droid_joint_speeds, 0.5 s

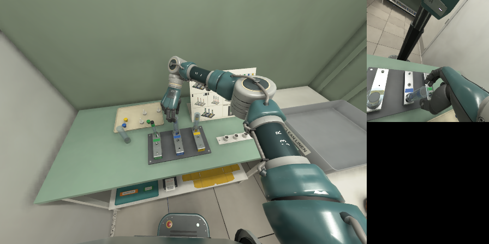R joints 90 6 -97 51 -52 101 67, 539 49 1033, -1 -1 -100, -94 35 1, 40, tips 15 19 124, 24 74 125, 7 74 126, -10 40 66, -21 38 59. Torso joints 760. Base. Camera 132 0 1477, 64 1 -77, 2 -100 0

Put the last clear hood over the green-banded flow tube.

[0.11, 0.01, 0.05, 0.02, 0.06, 0.10, 0.07, 0.59, 0.000, 0.000, 0.000, 0.000, 0.000, 0.000, 0.000, 0.000, 0.000, 0.000, 0.000, 0.000, 0.000, 0.000, 0.000, 0.000, 0.000, 0.000, 0.000]
